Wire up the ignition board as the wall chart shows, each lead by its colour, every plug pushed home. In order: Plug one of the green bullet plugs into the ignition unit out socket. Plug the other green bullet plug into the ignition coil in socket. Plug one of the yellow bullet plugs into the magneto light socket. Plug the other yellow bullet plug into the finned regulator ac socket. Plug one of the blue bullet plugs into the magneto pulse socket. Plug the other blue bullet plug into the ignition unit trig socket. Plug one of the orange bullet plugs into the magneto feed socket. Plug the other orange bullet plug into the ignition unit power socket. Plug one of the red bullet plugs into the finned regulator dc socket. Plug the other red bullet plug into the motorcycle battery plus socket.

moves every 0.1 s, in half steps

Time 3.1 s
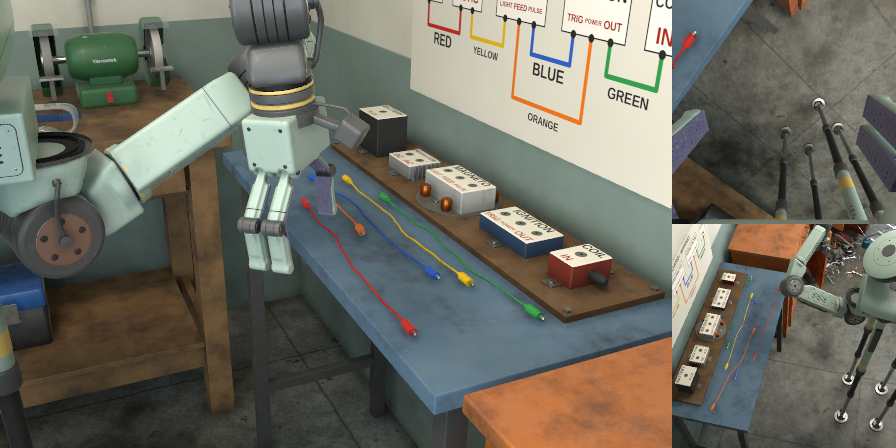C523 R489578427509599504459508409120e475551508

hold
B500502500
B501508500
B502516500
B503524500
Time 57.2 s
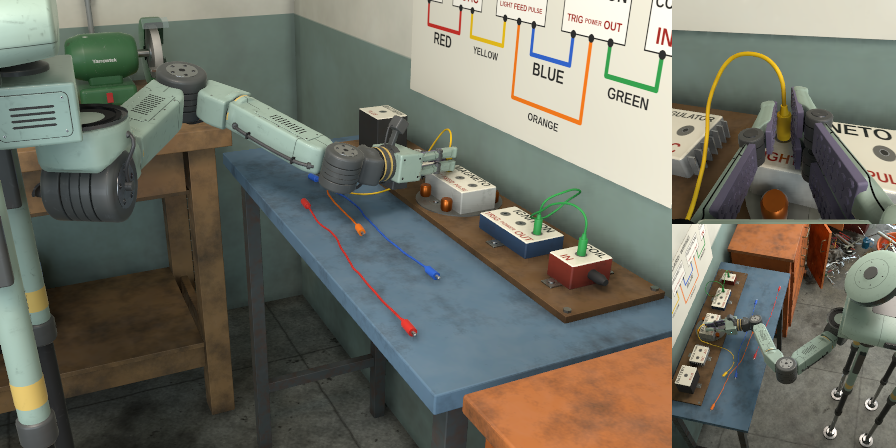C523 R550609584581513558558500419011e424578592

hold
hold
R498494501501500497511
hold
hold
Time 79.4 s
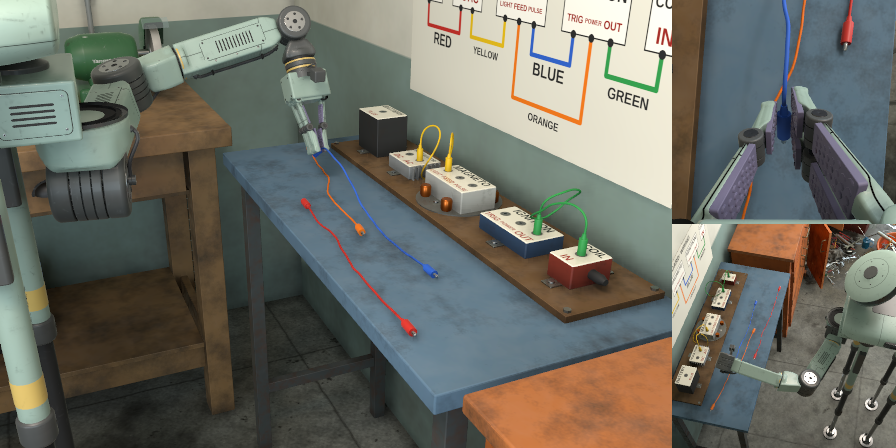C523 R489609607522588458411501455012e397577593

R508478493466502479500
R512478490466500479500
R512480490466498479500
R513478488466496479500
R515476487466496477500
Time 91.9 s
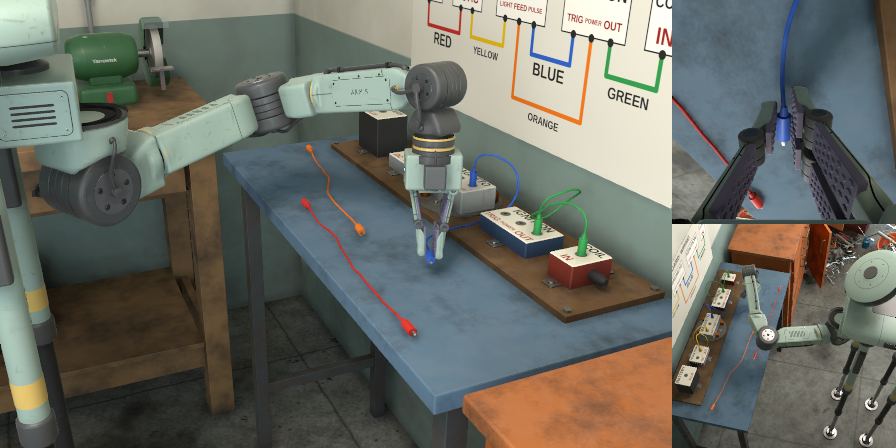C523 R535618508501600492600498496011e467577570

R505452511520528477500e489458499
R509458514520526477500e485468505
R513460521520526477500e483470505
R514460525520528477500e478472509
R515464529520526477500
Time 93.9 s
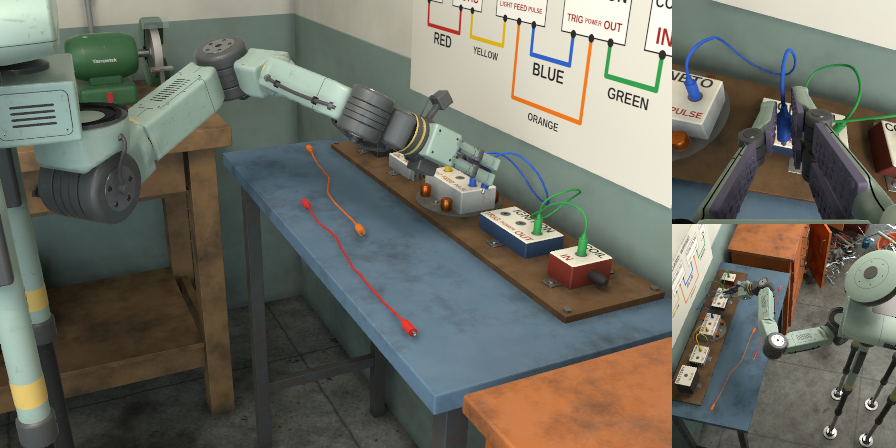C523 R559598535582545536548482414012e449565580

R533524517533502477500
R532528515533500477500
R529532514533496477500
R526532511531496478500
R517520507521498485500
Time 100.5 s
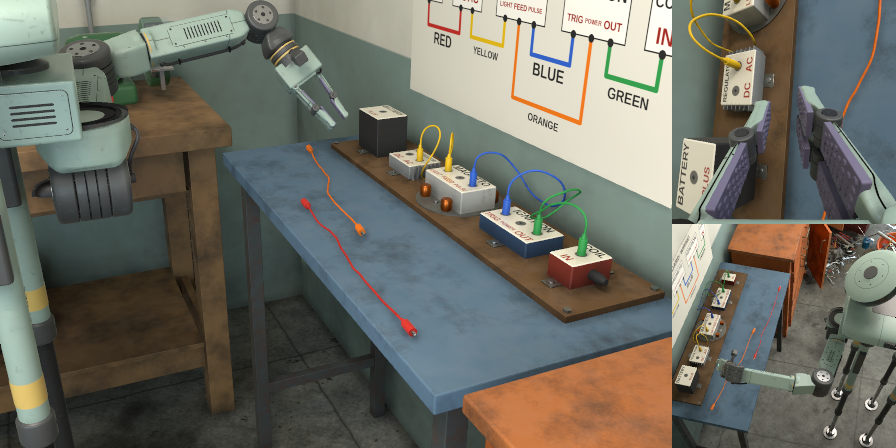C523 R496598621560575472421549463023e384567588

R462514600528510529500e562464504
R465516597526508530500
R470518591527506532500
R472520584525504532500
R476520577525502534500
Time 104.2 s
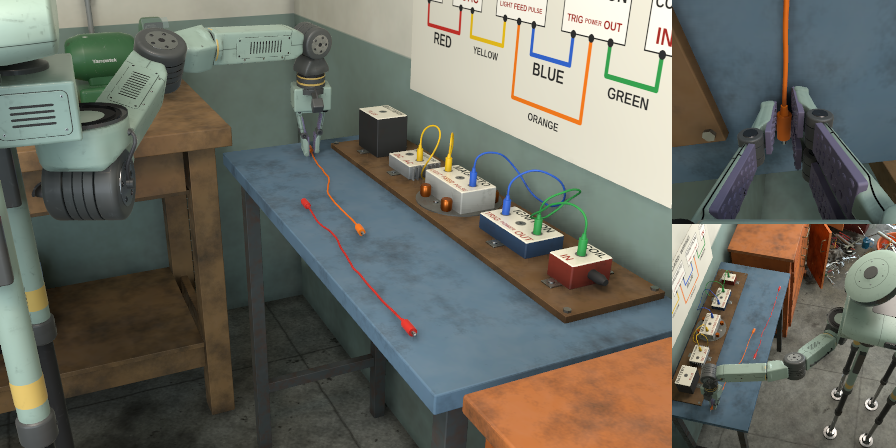C523 R483625656497599512403500477012e416563590

hold
hold
R501498502
R501478502
R500456500
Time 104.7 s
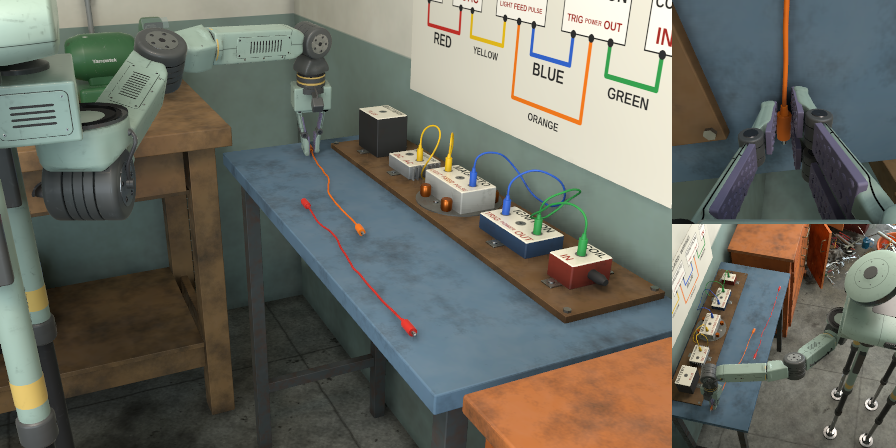C523 R483624656497599512403500477012e416563589

R500460500
R500484500
hold
hold
hold
hold
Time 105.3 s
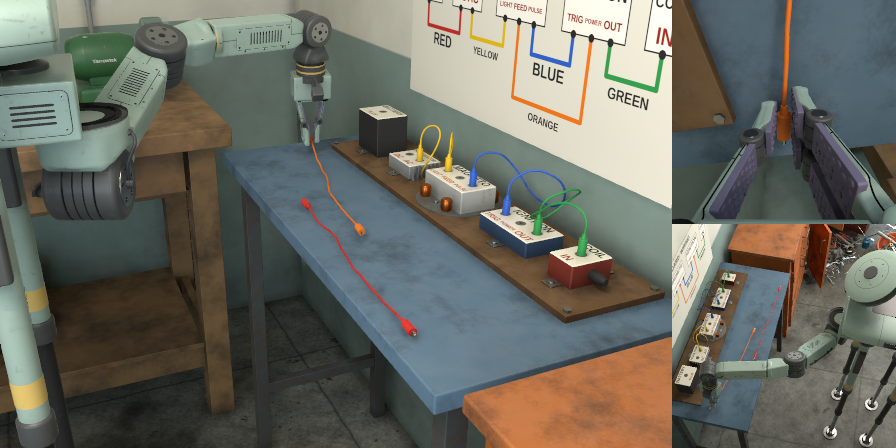C523 R483619656497599512403500477012e417561589

hold
R498500501
hold
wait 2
R501486497490496487500
R501472496480492475500
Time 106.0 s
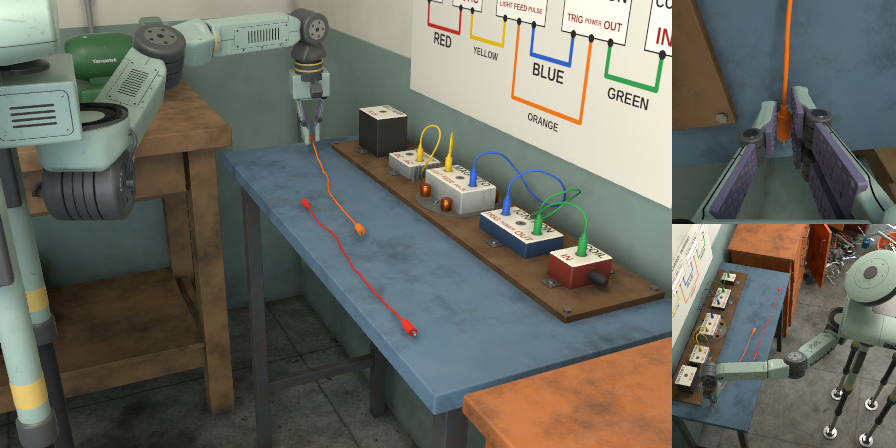C523 R483617655503600507403504475012e416561589

R500462492476492470500
R505462484475492468500
R511462474475490468500e470502503
R513462469476490470500
R515460462476490470500
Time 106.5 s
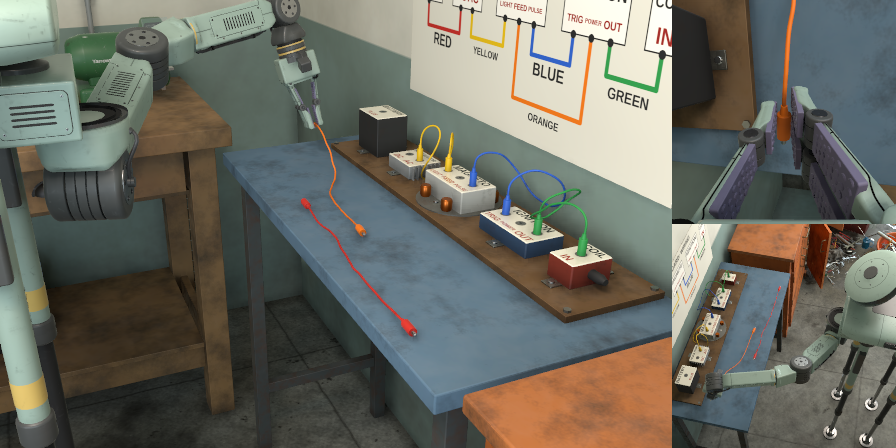C523 R485607649530595488410524465012e409562590

R519460454473490468500
R523458447473490468500
R526460442474488470500
R530460434474488470500
R534460429474488470500
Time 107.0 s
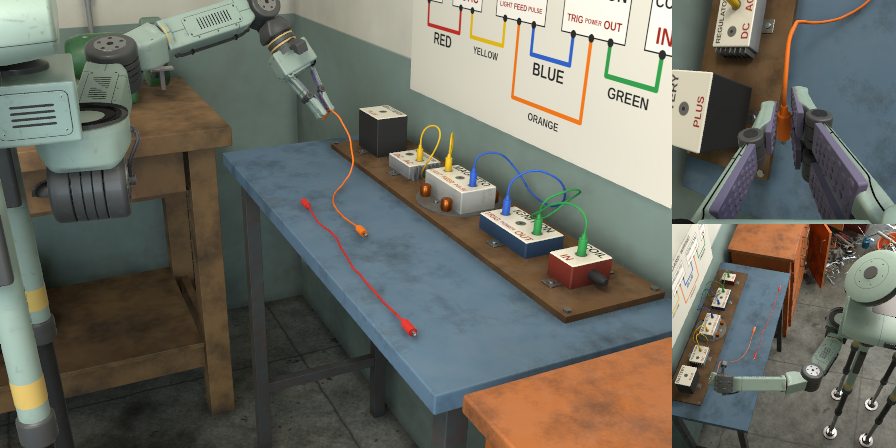C523 R491596635555578472422537449012e395565590

R539460425474486470500e446512496
R544462419473486473500
R547464416473486473500
R552468412473484473500
R559472408471484473500e463524495
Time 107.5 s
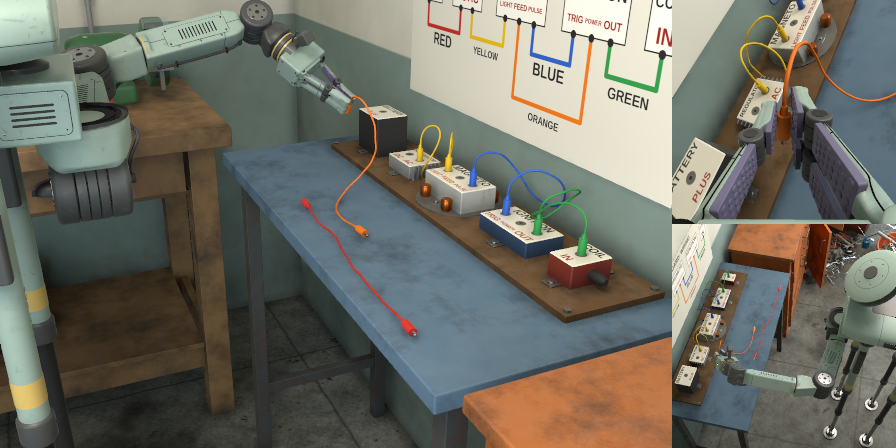C523 R504587613576555465440539430012e382570588

R564476409471484475500
R569484412472482477500
R575490410472478477500
R578500415473478479500
R583510422471476482500
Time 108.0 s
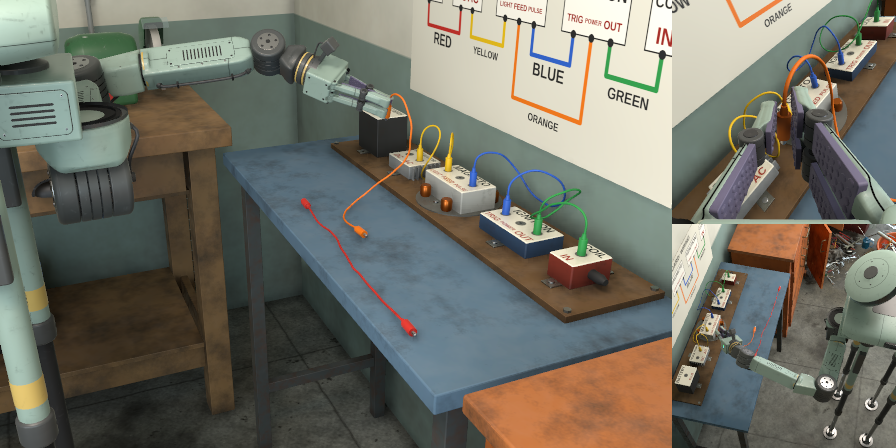C523 R522584591590531469461528413012e379574588

R586522431472474484500
R586532440472474486500
R589546449473472487500
R589556462474470489500
R588566473477468493500
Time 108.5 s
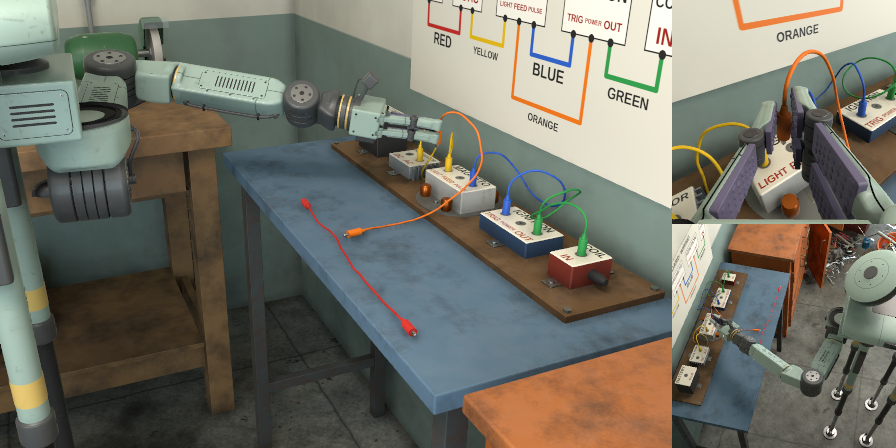C523 R544594577598515487486508401012e392572591

R582568481478470496500e603490508
R551548490487480498500e568498504
R520522498e527494500
Re506492498
R500500500501500502500
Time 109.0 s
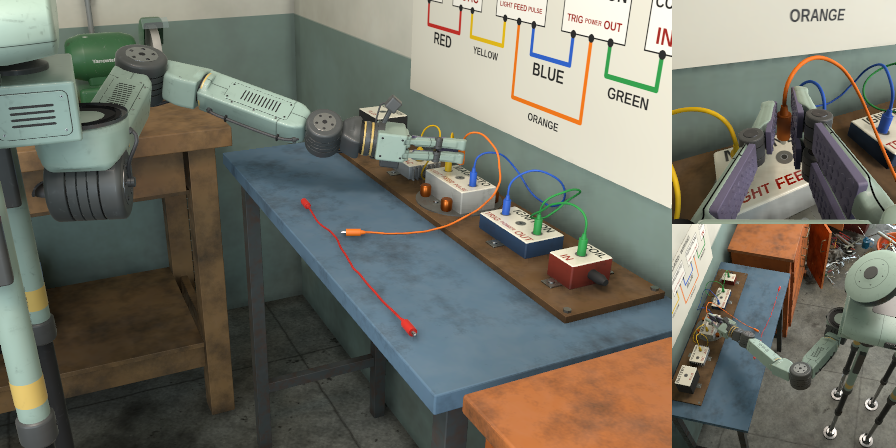C523 R553602576599513497497500400012e406570592

hold
hold
hold
R500508500
R500514500
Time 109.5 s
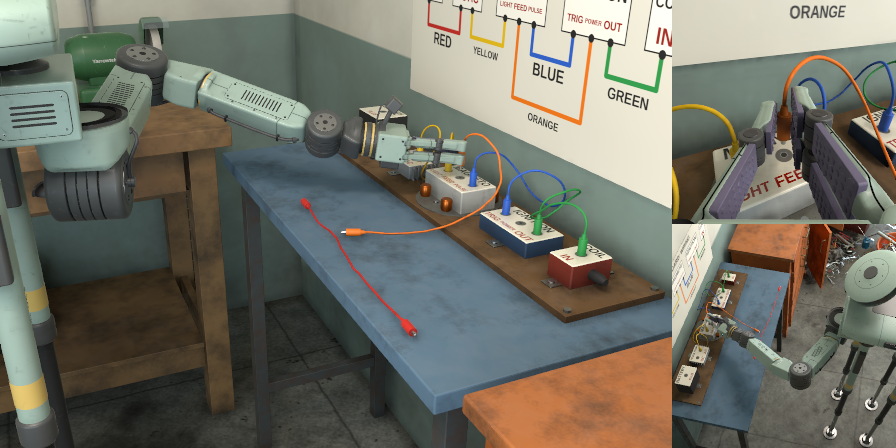C523 R553603576599513497497500400012e407570592

R500518500499500498500
R499518498
R499520498
R500522500
R502524499501500502500
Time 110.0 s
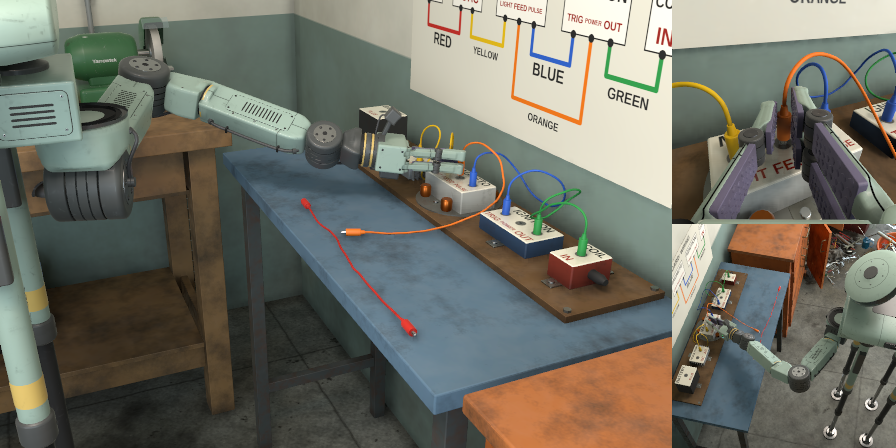C523 R553607575599512497497500400012e407576593

R503528501500500506500
R502534499499500509500
R503538501499500509500
R502534499
R502530499
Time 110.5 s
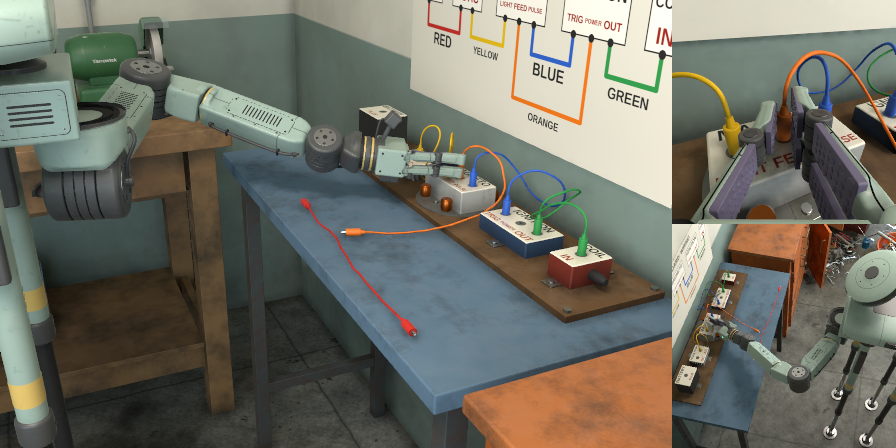C523 R553609575599512498498500400012e407577593

R502516499497500505500
R500500500499500503500
R500496500
hold
hold
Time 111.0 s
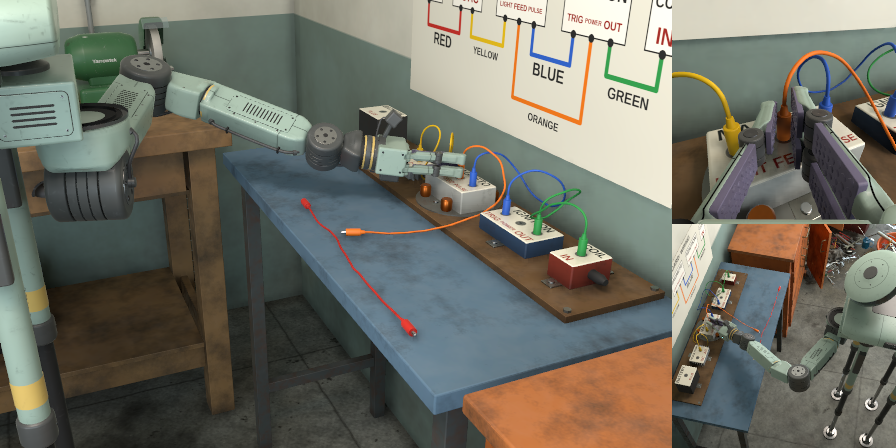C523 R553609575599513498498500400012e407575593

R500496500499500498511
hold
hold
hold
hold
hold
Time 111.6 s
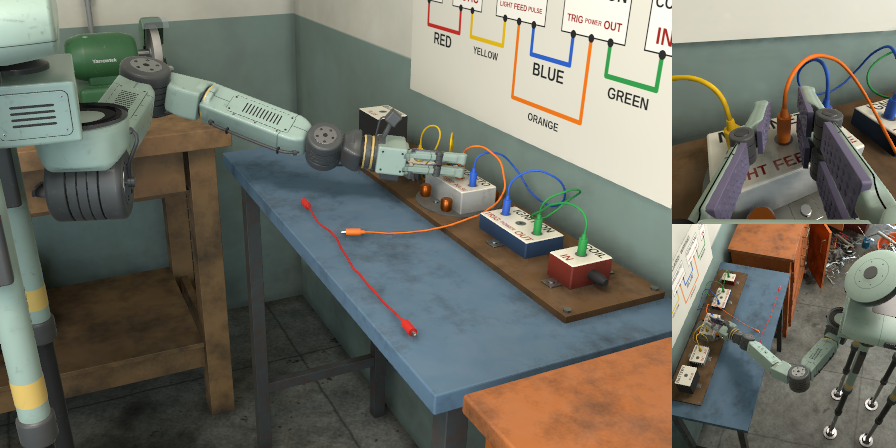C523 R553608575599512498498500400023e407576593

R489498499
R471496501
R458490500499494496500
R458488499494480487500e466510500
R463486497492470481500e480518502
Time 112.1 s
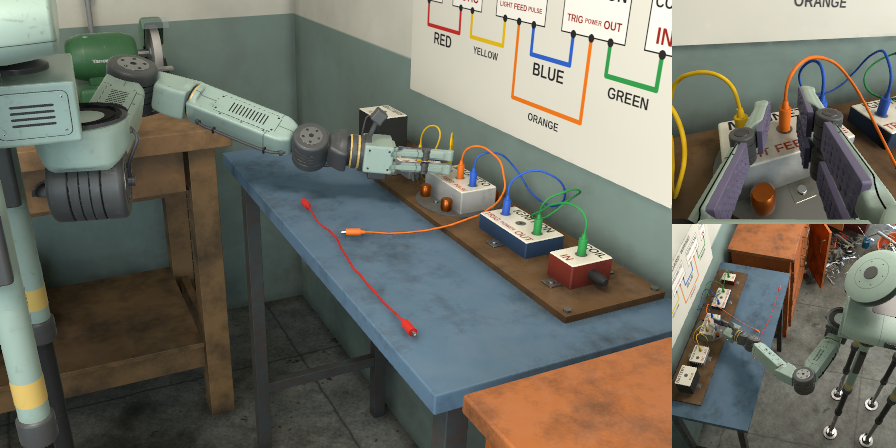C523 R546606575600509504504498400023e400576593

R465488494490466480500
R463484497488464483500
R465482496487464485500
R467480494488464489500
R468478491485462492500
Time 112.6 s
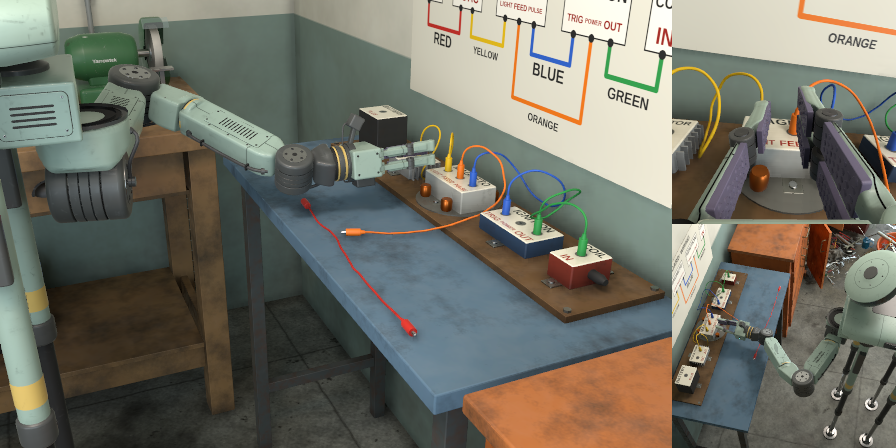C523 R537602574594497534533485407023e402580594

R472476490485462498500
R476474489483462505500
R477474486481466512500
R479474481480468517500
R482474483480474523500
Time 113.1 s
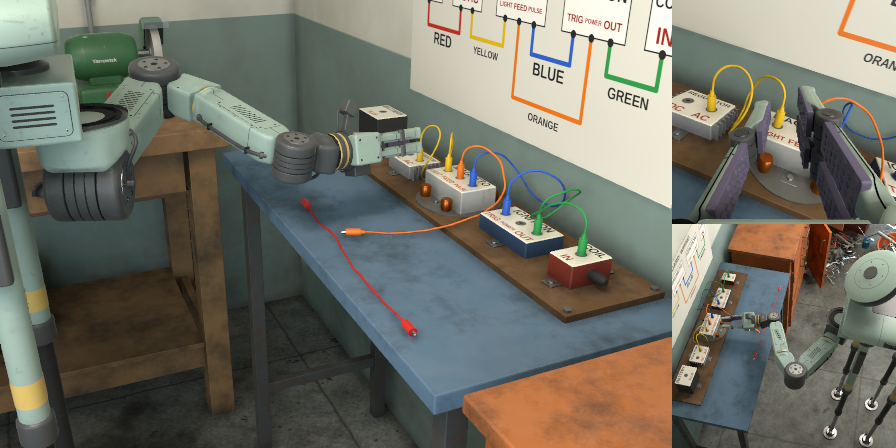C523 R530596571579509561561475424023e414575593

R485474478479478527500
R485478478480486531500
R486482475479492534500
R485488473480498536500
R485492471480504536500
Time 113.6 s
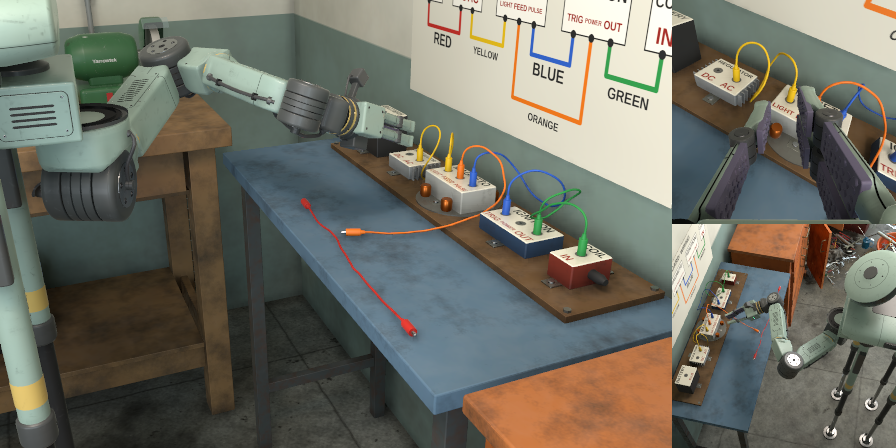C523 R526591565565541564575483436023e422566590

R483498472481510533500
R481500472483514533500
R481506472483518533500
R480510471484522530500
R479512473484524528500
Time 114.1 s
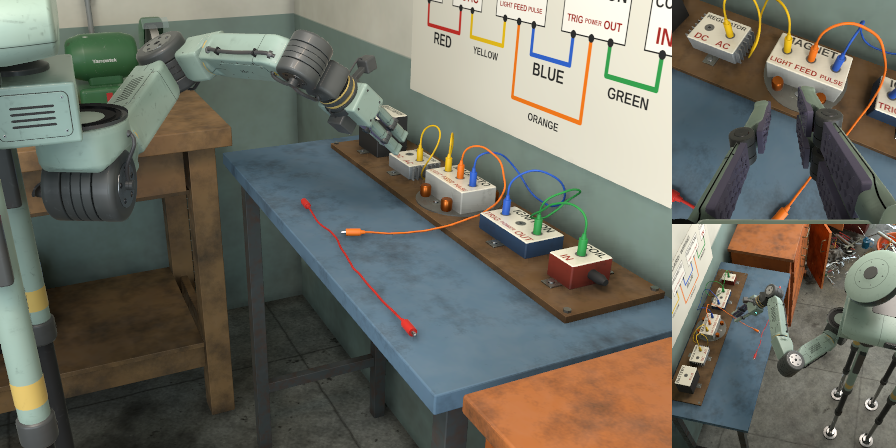C523 R521591558556568548569494428023e421565589

R477514474483526526500
R475516474483528526500
R475520474485528526500
R475520474487528525500e494516506
R476522476487528525500e497516505
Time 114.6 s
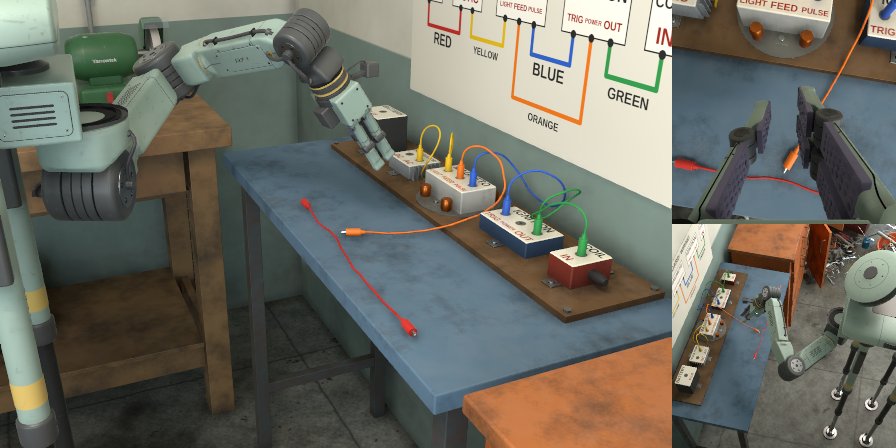C523 R514596551547585525550498413023e419570591

R478522477487528525500e504520505
R479524479487528525500e508522504
R481524481487530527500e513518502
R481526481490528528500e521512500
R484526482491526530500e529506497
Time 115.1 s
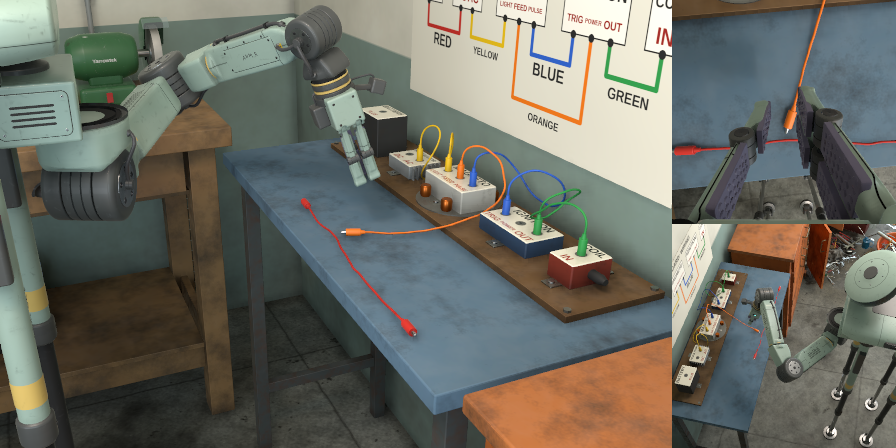C523 R509602546530595505527497404023e421574592

R485526484493526531500e525482492
R490524488496524533500e527466487
R493522490497522532500e538474486
R495520491500522534500e548472481
R500520492501520535500e551462476
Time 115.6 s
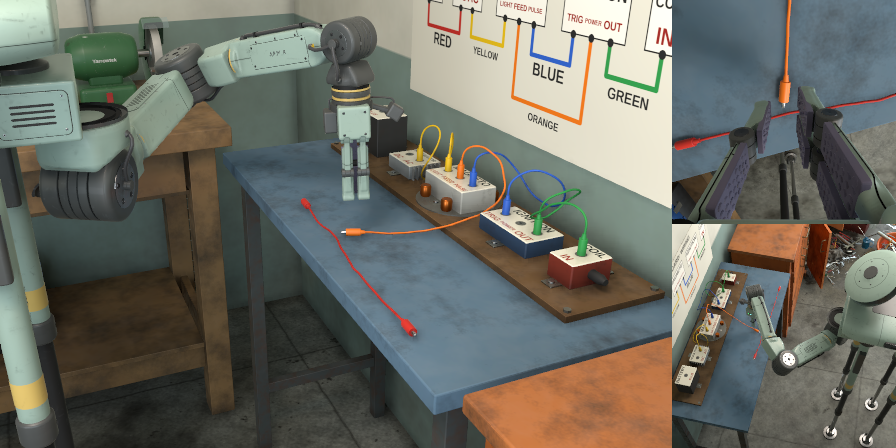C523 R506608542501600498507498400023e430569589

R501514496503514529500e543464476
R500506500502506514500
R500502500
hold
hold
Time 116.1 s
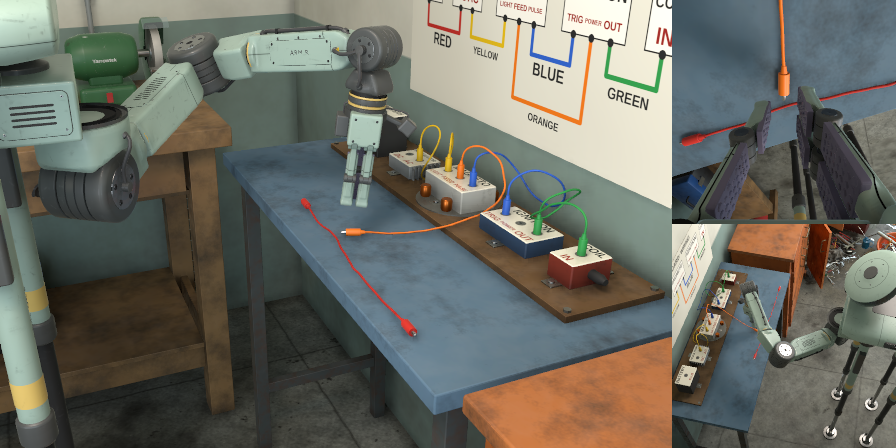C523 R506610542488599500500500400023e436564585

R509522501499500496500
R518544503500500494500
R520558502500500494500e504528507
R515554500500500494500e500524506
R508542500e497516505
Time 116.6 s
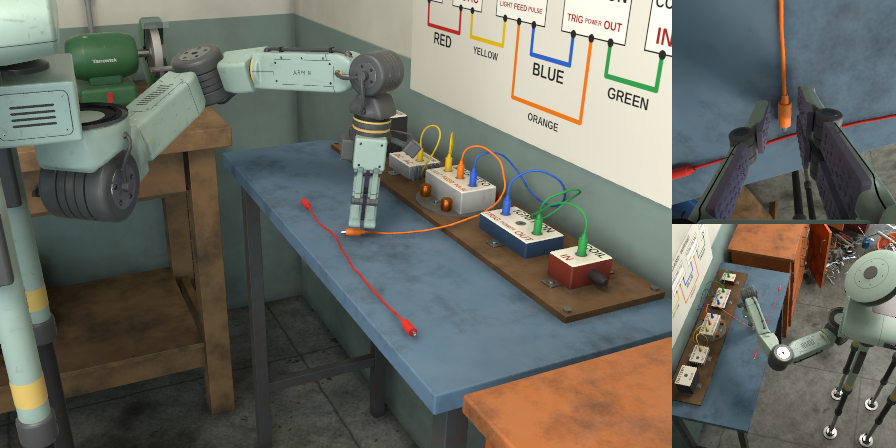C523 R510621542492600500500500400023e436569587

R502532499e497516505
R500518500
R500510500
R500504500
hold
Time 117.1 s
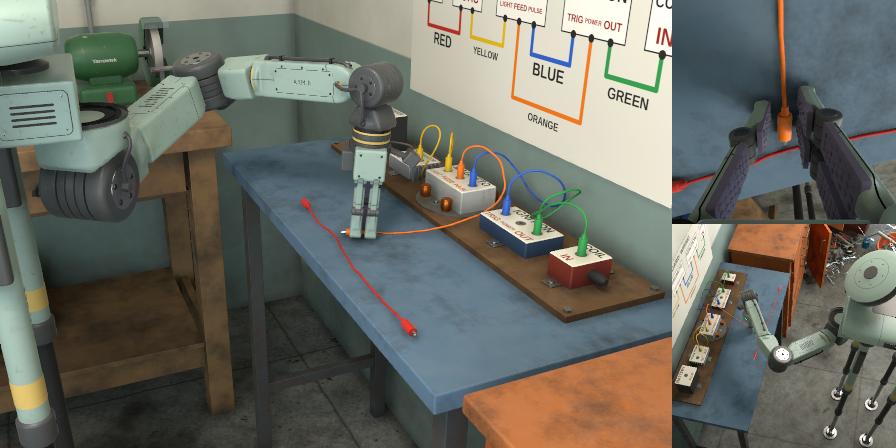C523 R510625542492600500500500400023e436572587

hold
R500500500499500498477
hold
hold
hold
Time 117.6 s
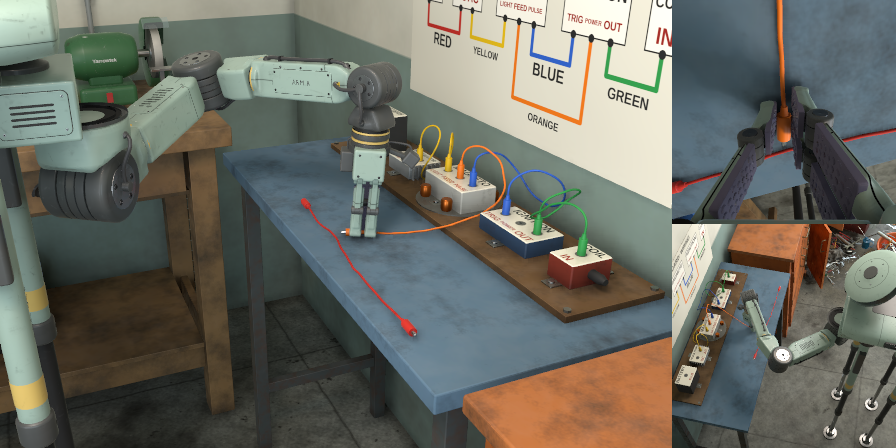C523 R510625542493600499500499400012e436572588

hold
hold
hold
hold
R500494500
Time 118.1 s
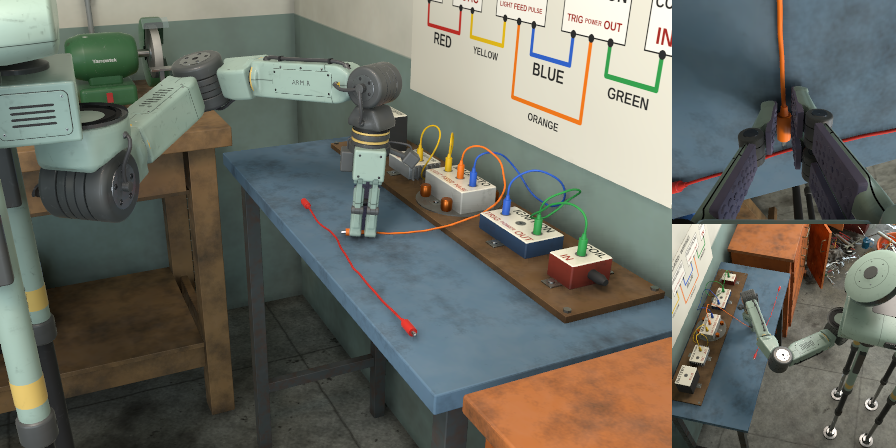C523 R510625542493600499500499400012e436572588

R500474500
R500456500
R500464500
R500486500
hold
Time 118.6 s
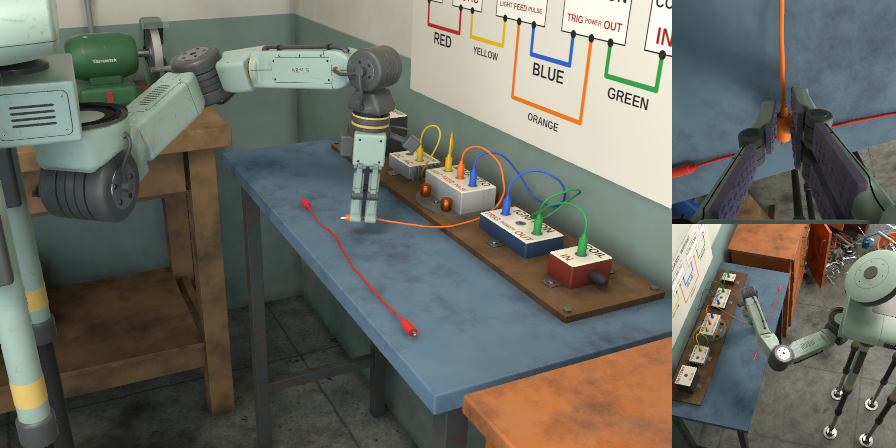C523 R510618542493600499500499400012e436570587

R500500500
R500498500501500497500
R500482500503496484500e476486503
R503466497503492470500e454482508
R505456494503492461500e445486511
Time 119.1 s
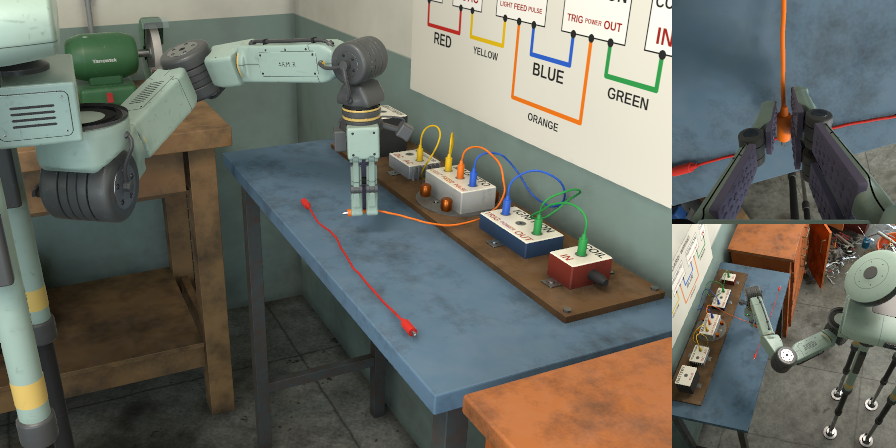C523 R510614542507600501504501400012e431567588

R510456493503492461500
R517458488503492461500
R522458485501492462500
R528458483501490462500
R536458482500490460500e482494502
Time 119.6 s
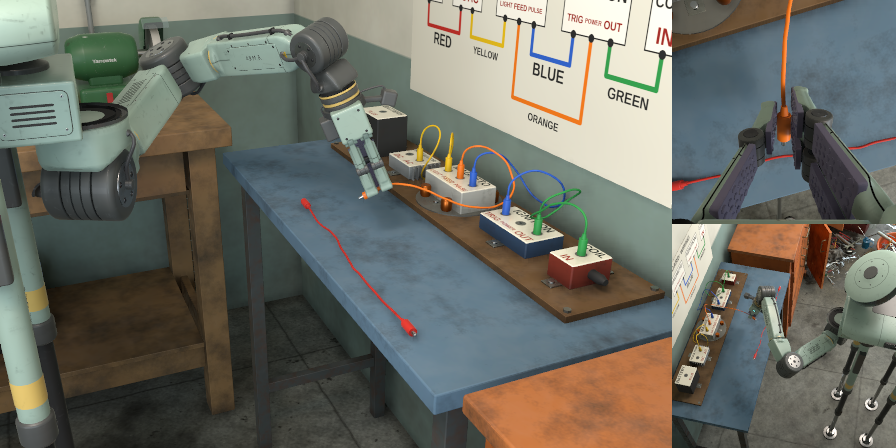C523 R516602538540591505512500401012e422567590

R543460478502490460500
R547460477503490461500
R554462473503490461500
R559466475505490461500
R568472475507490462500
